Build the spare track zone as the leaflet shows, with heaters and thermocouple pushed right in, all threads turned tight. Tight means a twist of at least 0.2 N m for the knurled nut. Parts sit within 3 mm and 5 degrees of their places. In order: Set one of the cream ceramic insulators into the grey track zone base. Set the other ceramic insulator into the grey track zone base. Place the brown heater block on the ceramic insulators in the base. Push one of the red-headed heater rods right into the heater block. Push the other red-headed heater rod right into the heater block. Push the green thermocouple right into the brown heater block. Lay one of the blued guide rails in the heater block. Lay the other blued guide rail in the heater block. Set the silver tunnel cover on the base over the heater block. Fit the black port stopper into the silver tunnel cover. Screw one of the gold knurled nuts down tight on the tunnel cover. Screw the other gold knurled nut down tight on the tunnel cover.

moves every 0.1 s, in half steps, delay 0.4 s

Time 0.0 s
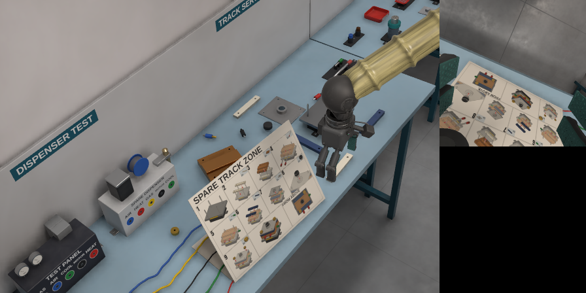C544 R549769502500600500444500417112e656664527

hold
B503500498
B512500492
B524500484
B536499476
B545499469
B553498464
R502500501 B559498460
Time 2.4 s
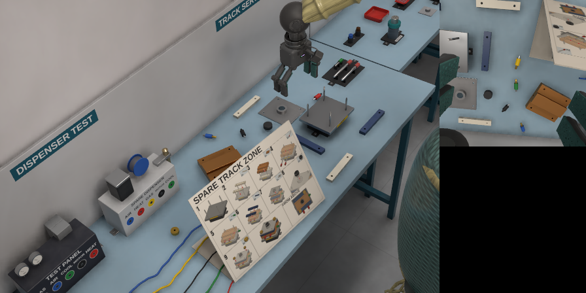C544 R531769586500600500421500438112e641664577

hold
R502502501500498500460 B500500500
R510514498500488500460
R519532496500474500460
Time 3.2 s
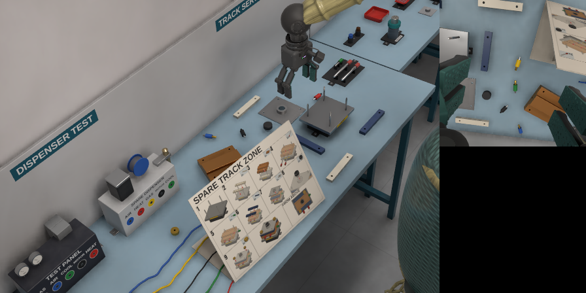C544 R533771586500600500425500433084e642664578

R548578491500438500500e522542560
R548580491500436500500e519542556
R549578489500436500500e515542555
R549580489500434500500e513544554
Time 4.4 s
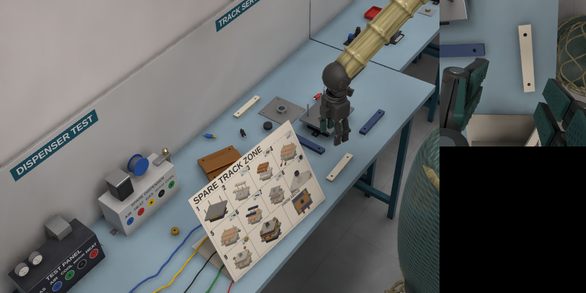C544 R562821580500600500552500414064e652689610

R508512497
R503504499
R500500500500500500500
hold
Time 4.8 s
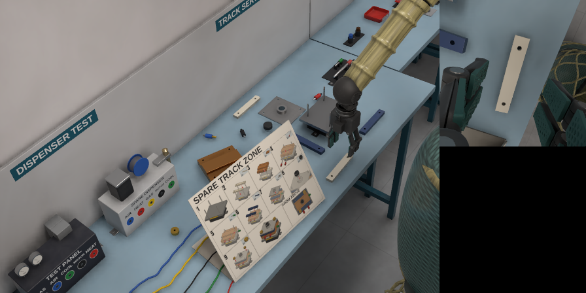C544 R569832578500600500577500436064e652697617

R498502499500500500480
R495518496
R491536491501502498500e463516505
R485552489
R483560488500502500500
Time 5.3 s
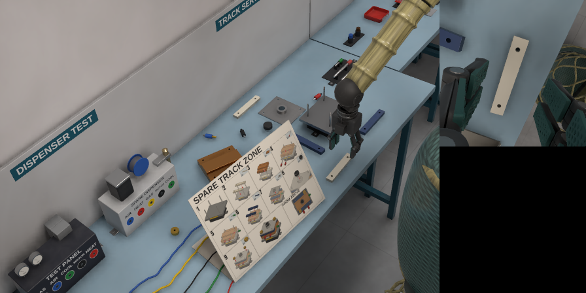C544 R570834578500600500579500438064e652697617

R489554491
R494544493e464524506
R499534497e477522507
R501528498
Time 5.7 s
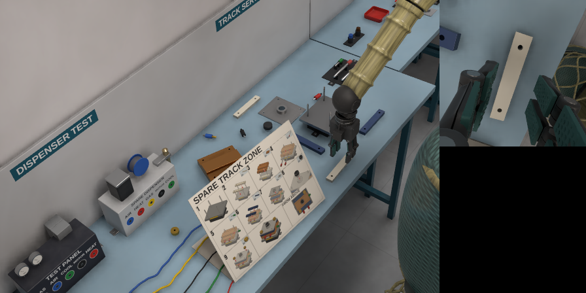C544 R568840576500600500578500438044e645700618

R500514500
hold
hold
R500500500500500500460
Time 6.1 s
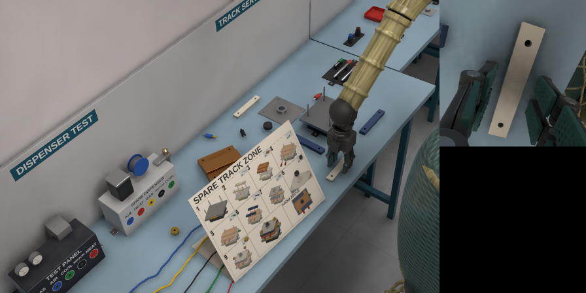C544 R567851575500600500578500437044e636706619

R500500500500500500460
R500500500500500500462
hold
hold
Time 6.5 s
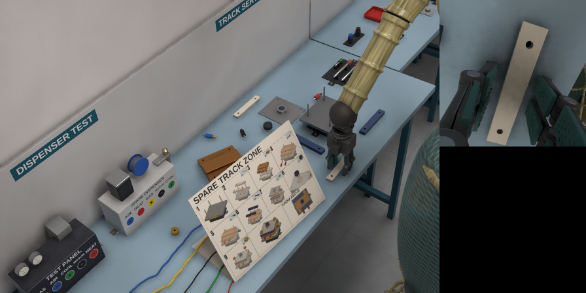C544 R567853575500600500578500437044e634706619

hold
hold
hold
R500478500
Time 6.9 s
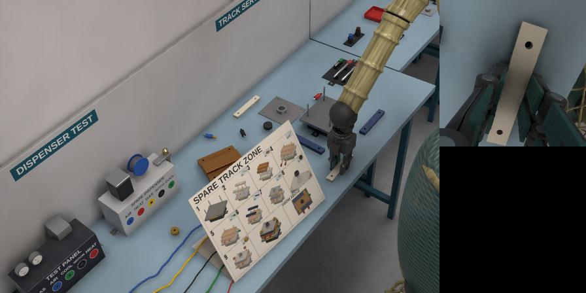C544 R567853575500600500578500437023e634707619

R499454502
R499430517e556470496
R500418535500502500500e576474501
R498418558e585482505
R496424573e581490505
R496426577501502498500e575494505
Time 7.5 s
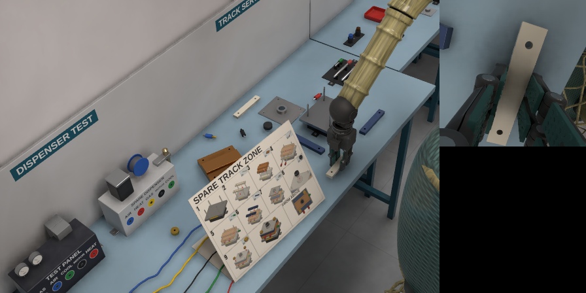C544 R567846576500600500578500437023e638704618

R496428579
R496434583500502500500
R495442590
R494456598e539514511
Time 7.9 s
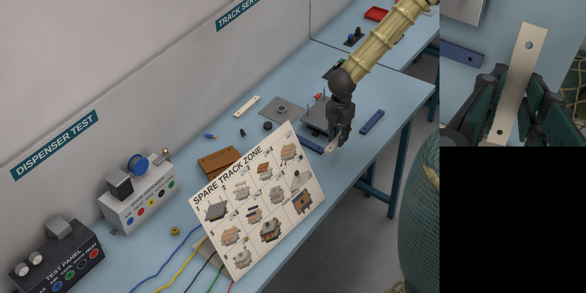C544 R566829589500600500577500436023e655699619

R492472602503502499500e527522514
R493486604
R493498604502502501500
R494510592
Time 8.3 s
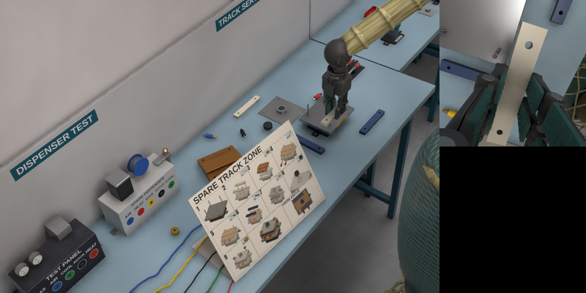C544 R566816608500600499576500436023e669699620

R495522575502502501500
R497530542e491524516
R499530513
R500518500
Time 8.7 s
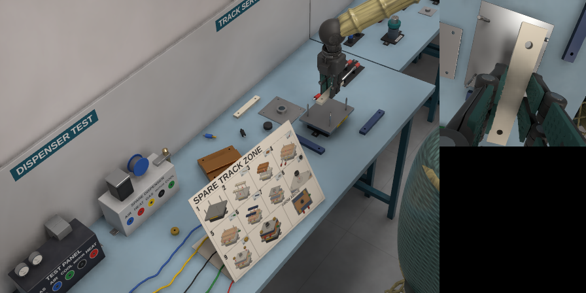C544 R565813631500600499576500434023e673705623

hold
hold
hold
hold
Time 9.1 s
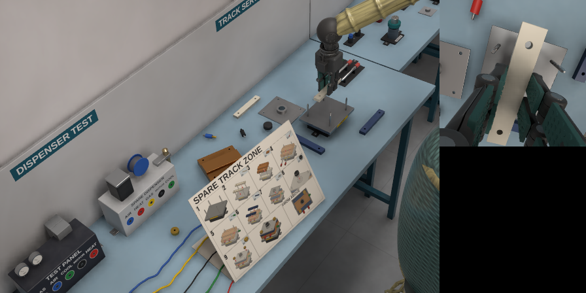C544 R564819639500600500575500434023e672709626

R484502502
R468506503498500499500
R458508506
R456508505
R470510504
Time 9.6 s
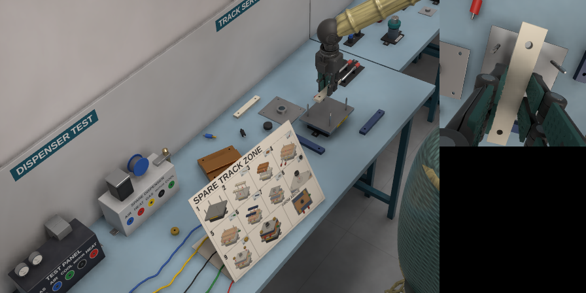C544 R564820639500600500575500434023e672709626

R484512502
R496508500500500500500
hold
hold
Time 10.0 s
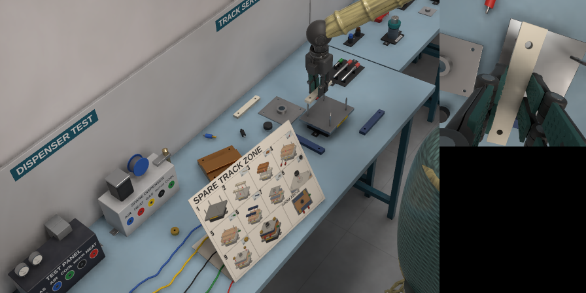C544 R556821640501600499575499434023e663711627

hold
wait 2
R498504499
R498508499
R499510497
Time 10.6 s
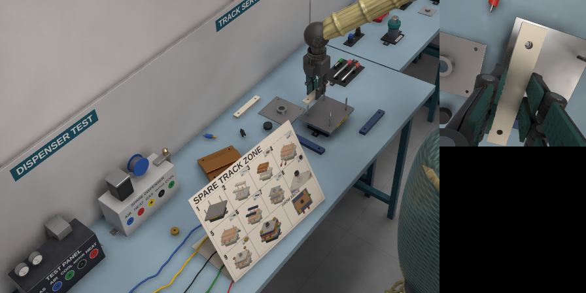C544 R555823640501600499575499434023e661711627

R501510498
R500510500e500510504
R500510500e499512506
R500510500
R499510497
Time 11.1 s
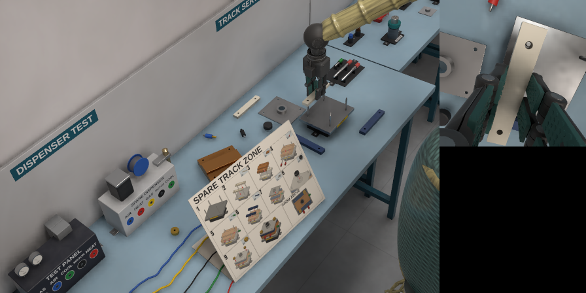C544 R554825640501600499575499434023e660712628

R499510497
R500510500
R500512500
R500510500
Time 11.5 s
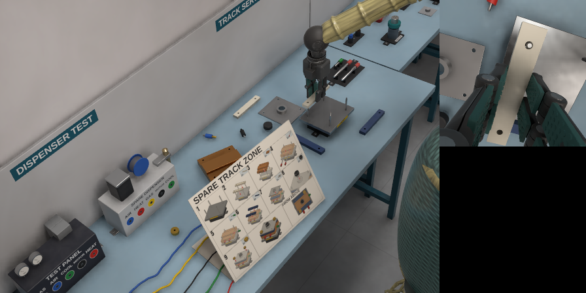C544 R555827640501600499575499434023e660714628

R499510497
R499510497
R500510500
R500510500
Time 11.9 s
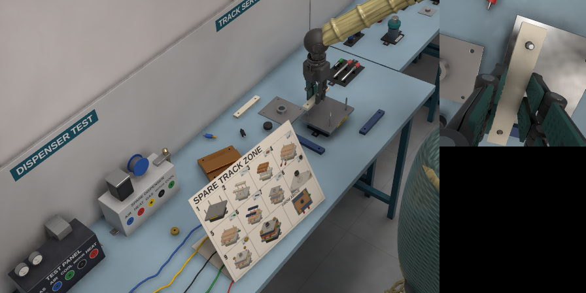C544 R555830640501600499575499434023e659715629

R500510500
R499510497
R499510497
R500510500
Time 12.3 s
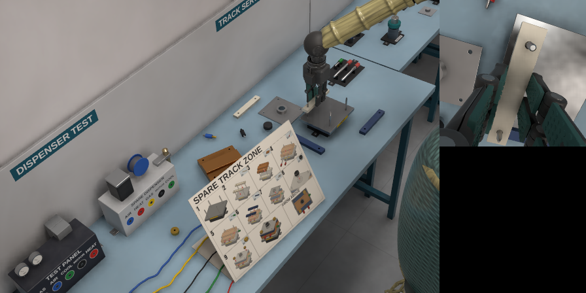C544 R555832640501600499575499434023e658715629

R500510500
R500510500
R499510497
R499510497
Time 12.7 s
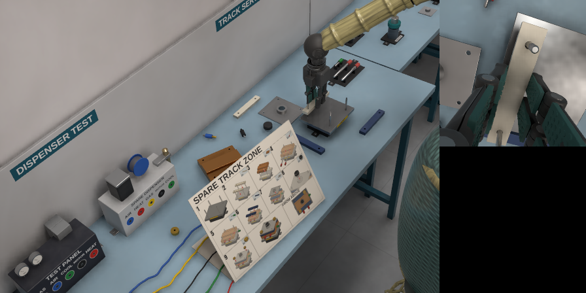C544 R555834640501600499575499434023e657716630

R498510499e498510504
R500510500e500510504
R500510500e498506504
R500508500e497504503
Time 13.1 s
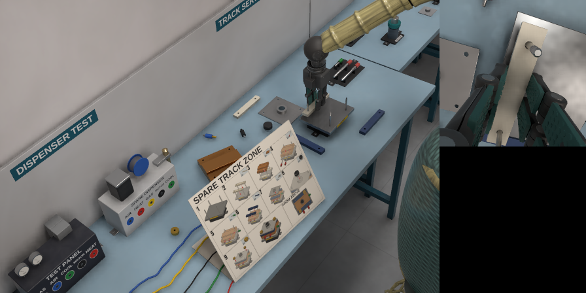C544 R555837640501600499575499434023e656717630

R499510497e497506503
R499510497
R500498500
hold
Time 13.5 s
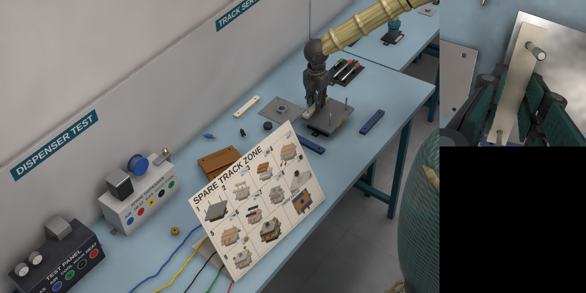C544 R555839640501600499575499434023e656719631

R500500500
hold
hold
hold
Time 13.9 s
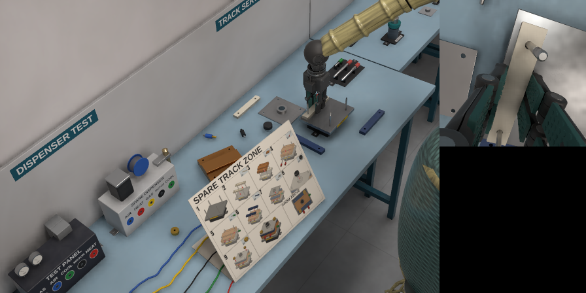C544 R555840640501600499575499434023e656719631

R498500499500500500516
hold
hold
R501500498
R501496498
